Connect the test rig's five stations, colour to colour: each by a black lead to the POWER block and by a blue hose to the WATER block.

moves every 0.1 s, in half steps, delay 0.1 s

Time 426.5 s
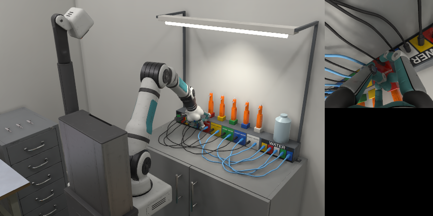C523 R542703668530590533560456567039t500528600i518493644m516522608r484522608l482493644e487596567

hold
Ri497502501
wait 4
R500500497
hold
hold
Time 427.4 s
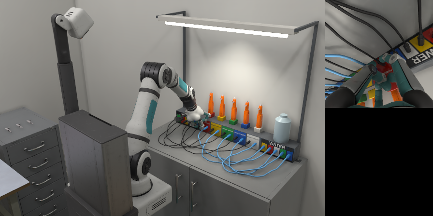C523 R542703667530590533560456567039t500528600i514496647m516522608r484522608l486495646e487596567

hold
R501506498503500500500
R501512498
R501510498501500498500
hold
hold
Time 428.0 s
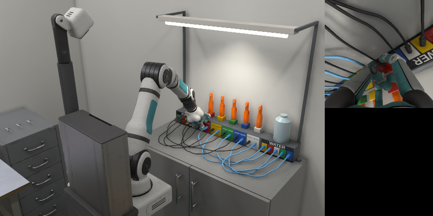C523 R542705667530589534560455566039t500528600i514496647m516522608r484522608l486495646e487596567

Ri489504496l511504496
Ri478507485l522507485
Ri478507484l522507484
Ri478506484l521506483
Ri478504483l522505483
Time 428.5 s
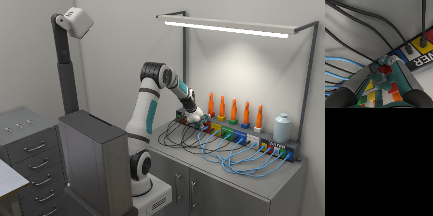C523 R542705667530589533560455566039t500528600i509499644m516522608r484522608l491499644e487596568

Rl522503483
hold
hold
hold
R505500504501500498500
R507502508503500497500
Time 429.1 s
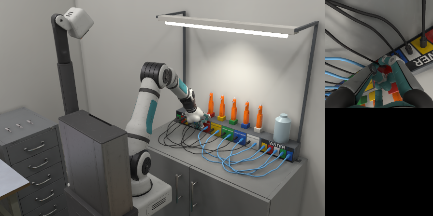C523 R542705667530589534560455566039t500528600i509499644m516522608r484522608l492499643e487596567

R508502509505500497500
R510498510505500497500
R511496512505500497500
R513496513507500495500
R513496513507500495500
